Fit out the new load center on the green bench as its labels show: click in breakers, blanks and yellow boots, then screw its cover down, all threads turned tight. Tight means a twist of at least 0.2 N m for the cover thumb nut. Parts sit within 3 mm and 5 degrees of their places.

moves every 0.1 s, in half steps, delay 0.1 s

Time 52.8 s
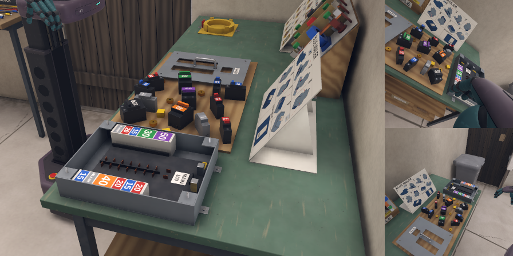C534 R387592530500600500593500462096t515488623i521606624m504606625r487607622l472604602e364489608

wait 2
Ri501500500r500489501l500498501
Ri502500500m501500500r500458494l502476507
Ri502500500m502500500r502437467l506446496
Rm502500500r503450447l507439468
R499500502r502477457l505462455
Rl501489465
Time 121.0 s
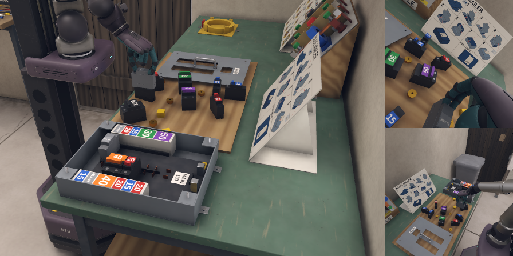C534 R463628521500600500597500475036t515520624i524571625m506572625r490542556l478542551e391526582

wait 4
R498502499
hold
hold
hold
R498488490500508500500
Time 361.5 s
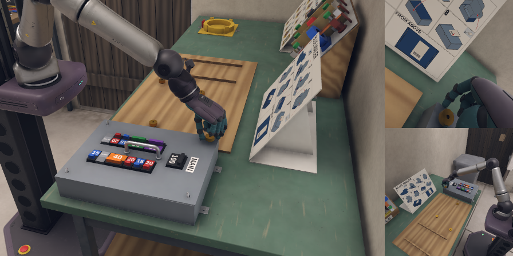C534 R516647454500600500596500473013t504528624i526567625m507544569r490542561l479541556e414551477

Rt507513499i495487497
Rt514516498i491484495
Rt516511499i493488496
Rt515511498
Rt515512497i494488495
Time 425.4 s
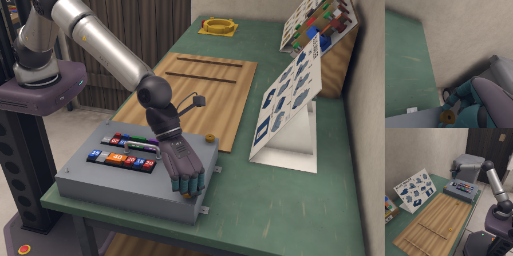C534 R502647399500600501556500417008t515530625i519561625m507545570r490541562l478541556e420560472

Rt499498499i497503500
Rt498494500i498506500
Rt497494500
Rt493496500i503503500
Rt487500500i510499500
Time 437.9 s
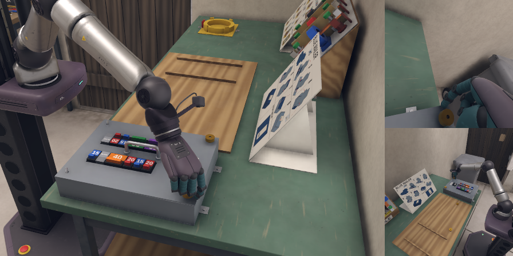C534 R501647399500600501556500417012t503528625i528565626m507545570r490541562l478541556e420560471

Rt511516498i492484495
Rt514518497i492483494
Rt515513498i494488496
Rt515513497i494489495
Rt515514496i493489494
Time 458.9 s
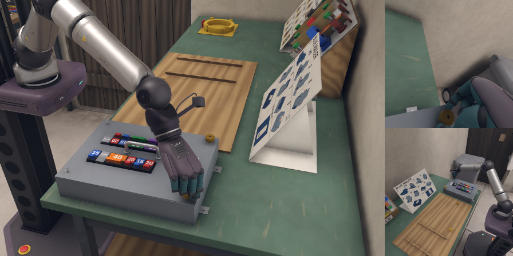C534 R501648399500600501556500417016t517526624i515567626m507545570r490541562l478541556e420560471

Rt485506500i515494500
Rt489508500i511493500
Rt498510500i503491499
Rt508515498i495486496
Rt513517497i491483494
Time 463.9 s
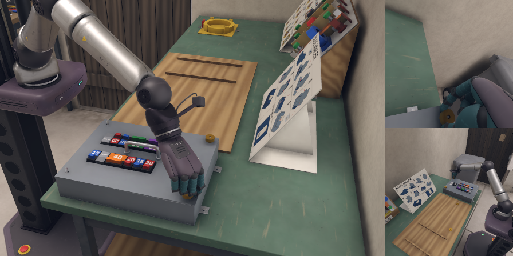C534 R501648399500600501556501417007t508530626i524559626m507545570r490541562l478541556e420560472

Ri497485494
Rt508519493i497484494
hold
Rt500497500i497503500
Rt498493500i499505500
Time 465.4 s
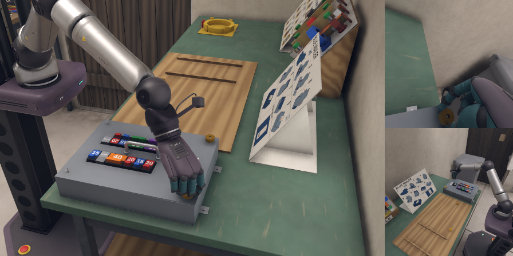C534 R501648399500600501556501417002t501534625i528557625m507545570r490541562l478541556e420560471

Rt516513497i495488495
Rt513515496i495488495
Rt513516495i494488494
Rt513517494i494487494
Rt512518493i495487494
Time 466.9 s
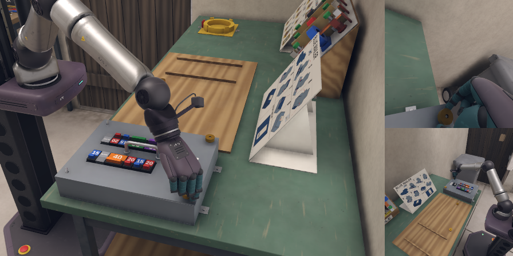C534 R501648399500600501556500417017t517525624i515568626m507545570r490541562l478541556e420560471

Rt500501500i500501500
Rt499501500m499500502r500499503l500500501
Ri500501500r500498504l500498503
Rt499497500i500503499
Rt499494500i500505499m500499501r500500502l501499502
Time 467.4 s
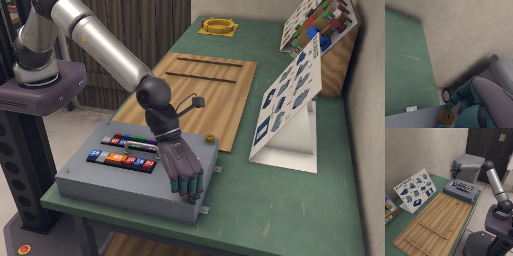C534 R501648399500600501556501417017t515525624i515569626m506545571r490540564l478540557e420560471

Rt500495500i500505500m500499501l501500501
hold
Rm500499501
hold
Rm500499501
R499496502m500500501
R499494502m500500501
R499484502
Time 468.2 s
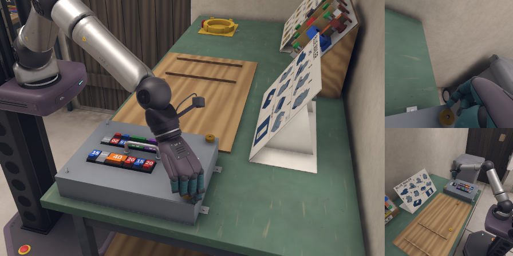C534 R501648399500600501556501417024t515520624i515574625m506543574r490540566l479539559e420560471

R497472501
R497452501
R497438501
R496432509500496500500
R491434520500492500500
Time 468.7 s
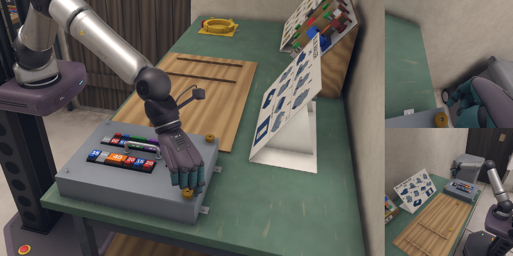C534 R501641399500600501556500417024t515520624i515574625m506544574r490540566l479539559e419557473

R485444544500482500500
R478460569500474500500
R470476598500466500500
R460486620500462500500e427438536
R455492637500460500500e423438541
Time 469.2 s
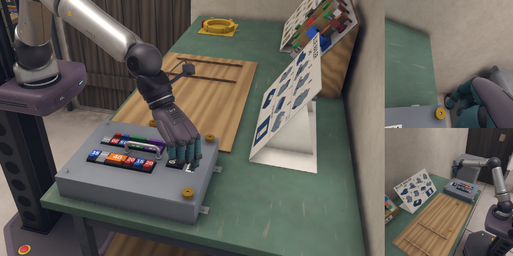C534 R498631409500600500567500426024t515520624i515574625m506544574r490540566l479539559e410548477

R453494647500460500500e423442545
R453496652500460500500e426448548
R453498652500460500500
R451500651500460500500
R451504651502462501500
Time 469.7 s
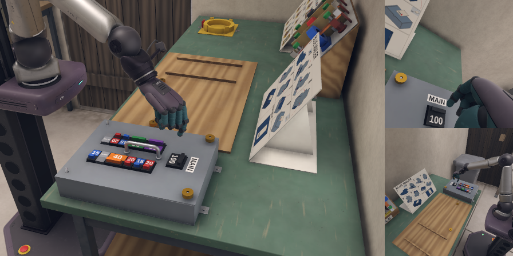C534 R489629440500600499586499448024t515520624i515574625m506544574r490540566l479539559e394536487

R451514651502464501500
R452530649502470501500
R454550646502478501500
R455566642
R462566621501494498500
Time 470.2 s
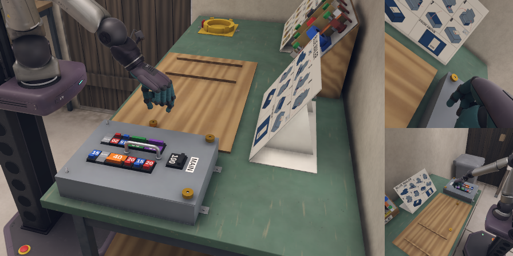C534 R479634472500600499596500470024t515520624i515574625m506544574r490540566l479539559e384530499

R471558592
R477548568
R481540553502500501500
R485532544
R489520530
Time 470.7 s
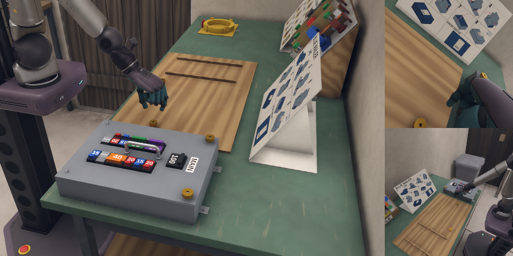C534 R473646492501600500596499473024t515520624i515574625m506544574r490540566l479539559e390528511

R493510516
hold
hold
hold
hold
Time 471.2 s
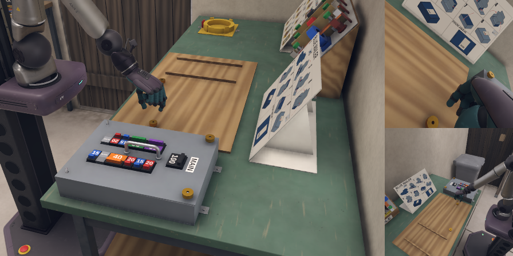C534 R472649496500600500596500473024t515520624i515574625m506544574r490540566l479539559e392528514

R498514499
R496530498
R496542498
R497544497
R499546497e557516514
R498546499e559518515
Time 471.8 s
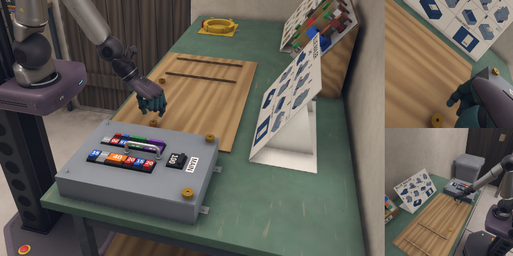C534 R472655496500600500596500473024t515520624i515574625m506544574r490540566l479539559e399529514

R498540499e552518512
R498530499e537514505
R498518499e521508503
Re510504502
hold
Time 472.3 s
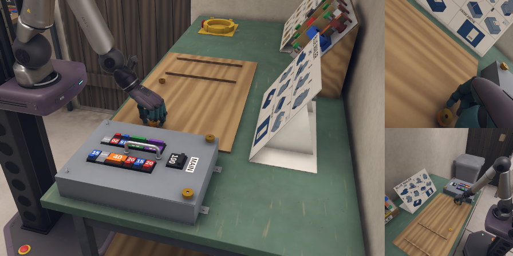C534 R472663496500600500596500473024t515520624i515574625m506544574r490540566l479539559e408533516

hold
Rt500505500i500494500
Rt500511500i500488500
Rt500511500
Rt500502500i500497499
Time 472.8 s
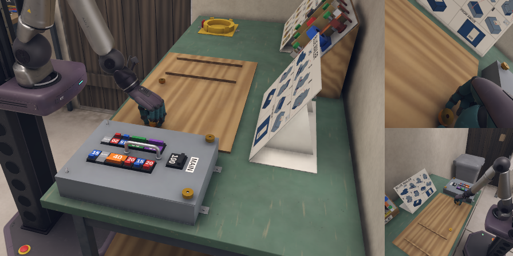C534 R472663496500600500596500473014t515526624i515567626m506544574r490540566l479539559e409533516

Rt500505499i501494498m500500498r500500498l500500499
Rt501509497i502489497m500500497r500500497l500500497
R496496498t501510497l501500497
R498486499t501511497m500500497r500500497
R498470499m500500497r500500497l501501498
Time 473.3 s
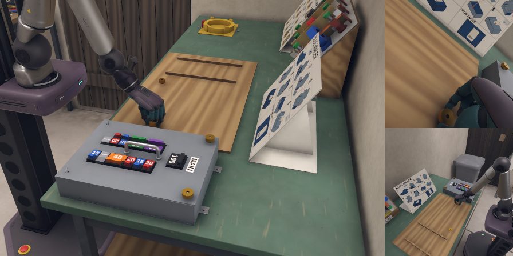C534 R472663496500600500596500473011t515528624i516565625m506544571r490540563l479539557e409533516

R498446499i501490497m500500497l500500498
R498426499m500500497r500500497l500500498
R498414499m500500497l500500498
R498412499497500501500m500500497r500501497l500501498
R496422498e419484495
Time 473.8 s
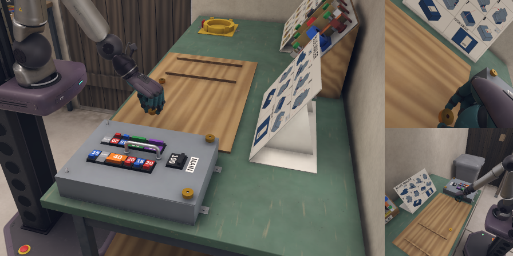C534 R472650496500600500596500473011t516528624i515565625m507544567r490540559l479540554e395529515

R497436501m500500497r500501498l500501498e439490504
R499458502e463494505
R499478502e481498503
Rm500501499r500501499l500501499e493500501
R498498499
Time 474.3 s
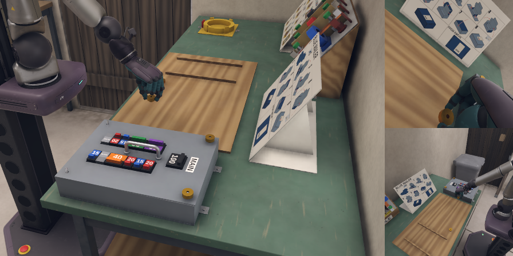C534 R472640496500600499596500473011t516528624i515565625m507544563r490541557l478541551e383526515

hold
Rr499502499
R498494499
R498482499
R496470498
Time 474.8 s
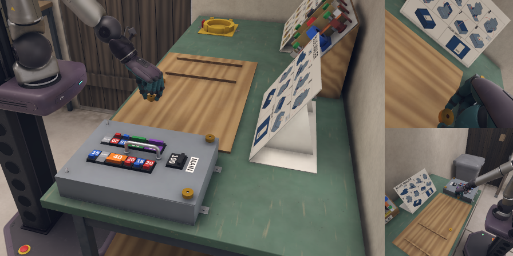C534 R472639496500600499596500473012t516528624i515565625m507545563r490543556l478542551e383526515

R492462494
R483460488
R471470481503500499500
R457480473
R441490461
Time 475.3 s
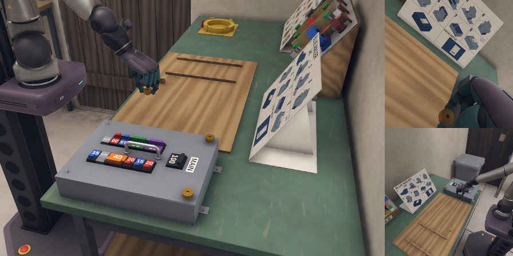C534 R469632494500600500596500473012t516528624i515565625m507545563r490543556l478542551e377526520

R429494453500498500500
R422496448500490500500
R420500448500478500500
R422506448500456500500
R426514450501434498500
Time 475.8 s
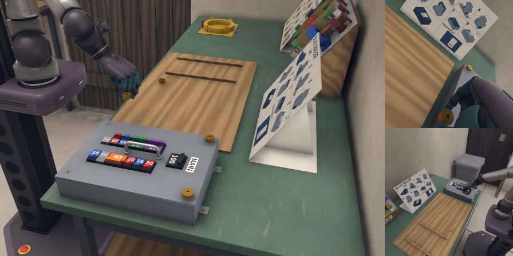C534 R453632484500600500598500480012t516528624i515565625m507545563r490543556l478542551e373526530

R435526454501418498500
R445534461501416498500
R460532472500430500500
R473524482500450500500
R486512492500472500500
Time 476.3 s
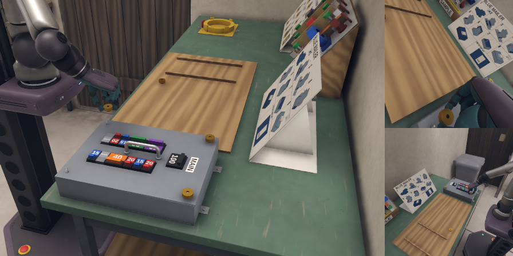C534 R441637476500600501595500533012t516528624i515565625m507545563r490543556l478542551e377526515

R493504497
hold
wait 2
R499502502499500502500t500515496i502486496
R499504502t500516496i502485496
R499508502
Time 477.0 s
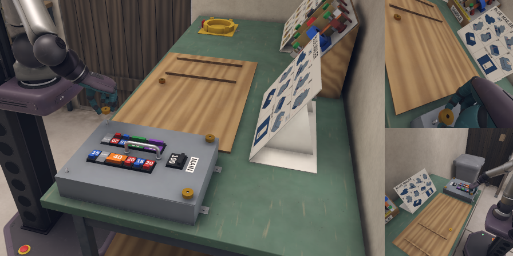C534 R440638475500600501591500540011t516528624i515565625m507545563r490543556l478542551e378527510

R499512502i503484495
R499514502498500499500
R497512501
R497510501
R497510501
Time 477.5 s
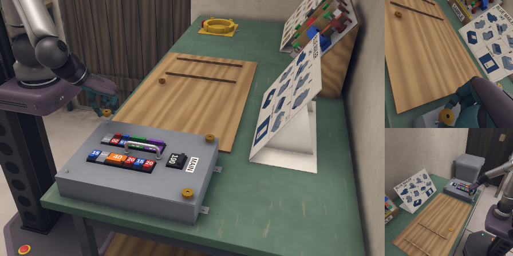C534 R440641475500600500591500540011t515529624i516565625m507545563r490543556l478542551e378527509

R499512502
R500512500
R500512500t502516495
R500510500
R497510501
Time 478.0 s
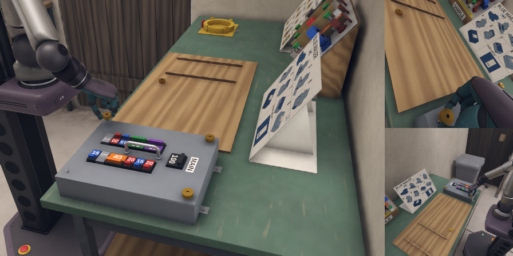C534 R440643475500600500591500540011t515529624i516565625m507545563r490543556l478542551e379527507

R497510501
R497510501
R498510499
R498514499
R500512500
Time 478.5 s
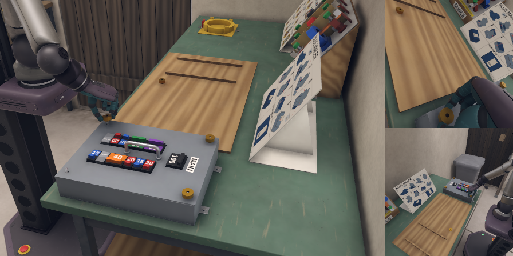C534 R440645475500600500591500540011t516529624i516565625m507545563r490543556l478542551e379528505

hold
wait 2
Rt501509497i501491497m500500501r500500501l500500501
Rt500496500i500504500m500500502r500499502
Rt499496500i502505500m500500503r500499502l500499502
Rt493498500i507503500m500500503r500499502l501499502
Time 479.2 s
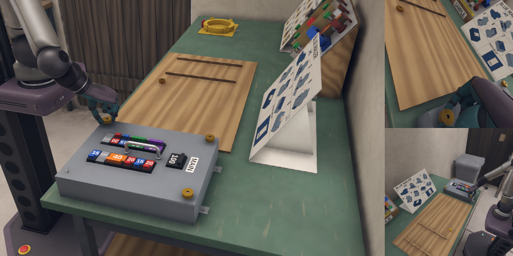C534 R440647475500600500591500540012t515527624i516565625m507545564r490543557l478542551e379528503

Rt487502500i512498500r500500502l501499502
Rt485506500i513494500m500500502r500500502
Rt490508500i509492500l500500501
Rt500511500i501490499r500500501l500500501
Rt510515498i494486496m500500501
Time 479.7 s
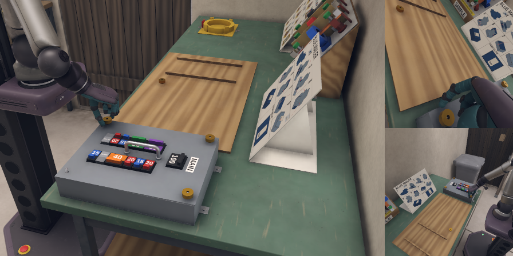C534 R440647475500600500591500541009t500530624i531563625m507545567r490542560l478541554e380528503

Rt514517497i491483494r500500501
Rt515512498i493489496
Rt515511498m500500501l501500501
Rt515512497i493489495
Rt515514496i494488494
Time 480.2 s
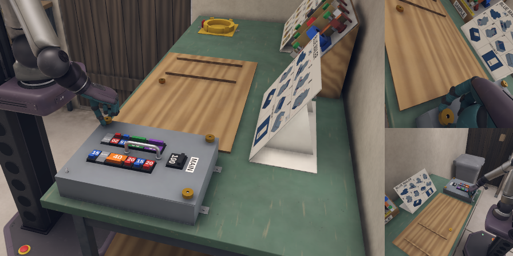C534 R440647475500600500591500540004t503533624i527557625m507545568r490542561l478541555e379528503

Rt515516495i494487494
Rt514517494i495486494
Rt513519493i495485494
Rt512520493r500500501
hold
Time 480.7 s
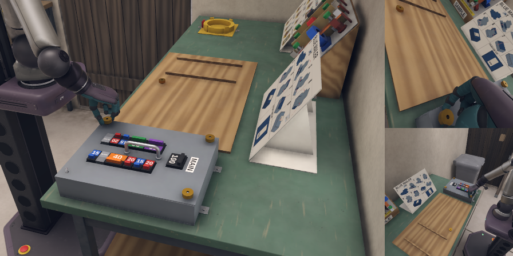C534 R440647475500600500591500541010t511529625i520562625m507545569r490542561l479541555e380528503

Rt503500499i497503500
Rt502497499i498505500
Rt501496499i499506500
Rt496497500i504503500
Rt489500500i511500500
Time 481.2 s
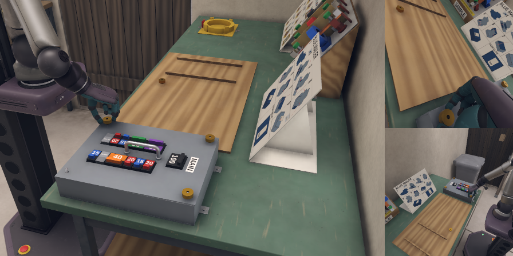C534 R440647475500600500591500541015t517526624i515567625m507545569r490542562l479541556e380528503

Rt484505500i514495500
Rt486508500i513493500
Rt495510500i505491499m500500501
Rt506514499i497487497
Rt513517497i491483494
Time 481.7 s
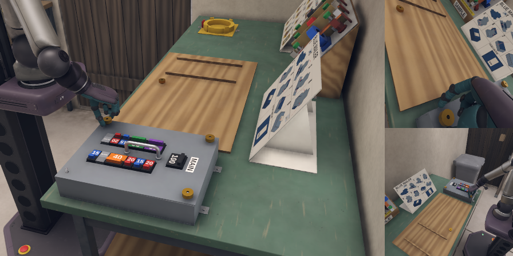C534 R440647475500600500591500540007t499532624i532561625m507545569r490542562l479541556e380528503

Rt516512499i493488496
Rt515511498i493489496
Rt515512497
Rt514513496i493488494
Rt515515495
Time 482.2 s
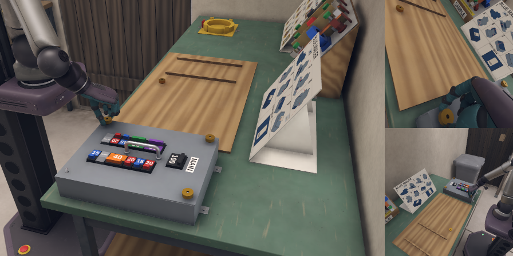C534 R440647475500600500591500540005t504532625i527558625m507545570r490542562l479541556e379528503

Rt514517494i494486493
Rt514518494i495485494
Rt513519493i496484494
hold
Rt505501499i497501500
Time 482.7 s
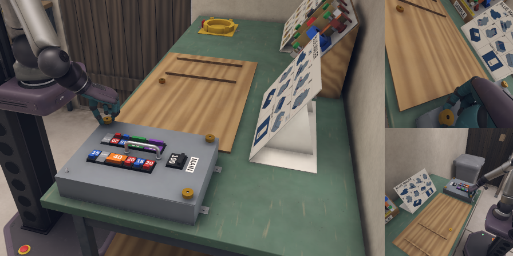C534 R440647475500600500591500541010t512528625i518563625m507545570r490542562l479541556e380528503

Rt503498499i498504500
Rt502496500i499505500
Rt498497500i501504500
Rt491499500i507501500
Rt485504500i513497500
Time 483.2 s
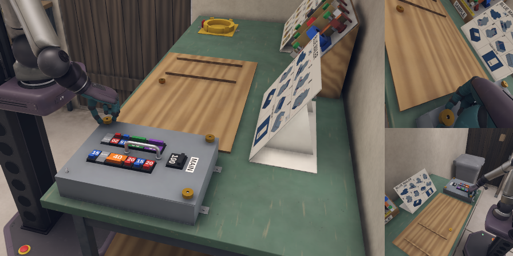C534 R440647475500600500591500541017t517525624i515568625m507545570r490542562l479541556e379528503

Rt485507500i515493500
Rt491509499i509492499
Rt502512499i500489498
Rt510515498i492484495
Rt513517497i491483494
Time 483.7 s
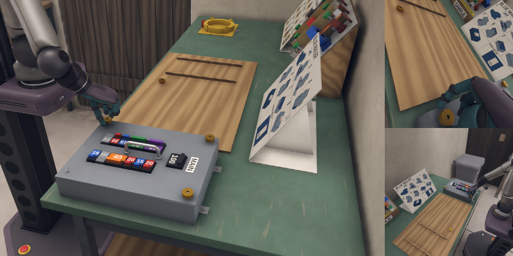C534 R440647475500600500591500540004t500533624i531559625m507545570r490542562l479541556e380528503

R499500502t515512499i493488496
Rt515512498
Rt516513497i494489495
Rt515515495i494487494
Rt514516494i493487493
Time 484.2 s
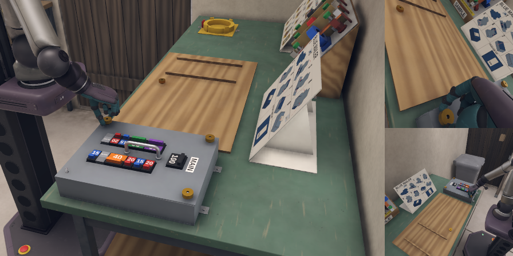C534 R440647475500600500591500540005t505531625i526558625m507545570r490542562l479541556e379528503

Rt513518493
Rt512519493i495485493
Rt510520493i498484494
hold
Rt500498499i498503500
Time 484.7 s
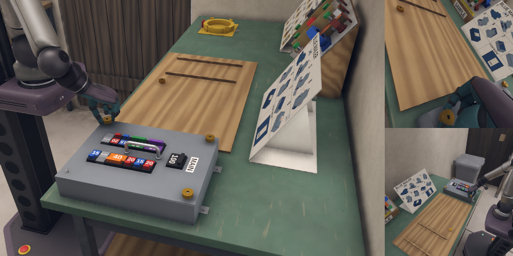C534 R440647475500600500591500541010t517529624i517563625m507545570r490542562l479541556e380528503

Rt498495499i498506500
Rt497495500i499505500
Rt493497500i505503500
Rt487502500i512498500
Rt484506500i515494500
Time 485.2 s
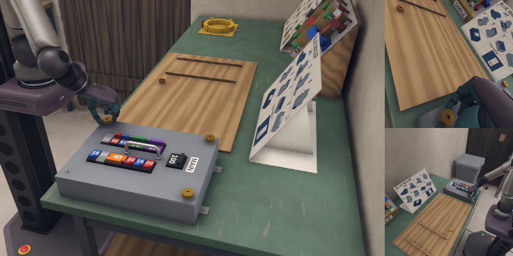C534 R440647475500600500591500540017t515525624i516568625m507545570r490542562l479541556e380528503

Rt488509500i512492500
Rt497510500i503491499
Rt508514499i495487497
Rt513517497i491483494
Rt515513498i493488496
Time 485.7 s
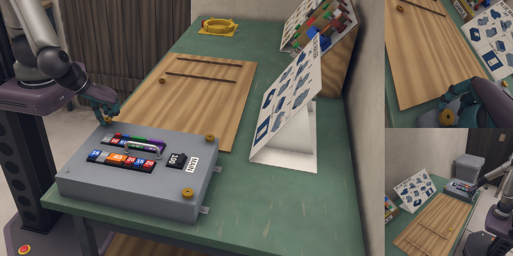C534 R440647475500600500591500540003t501533624i529557624m507545570r490542562l479541556e379528503

Rt515512498
Rt514513497i493489495
Rt514514495
Rt513516494i493488494
Rt513518494
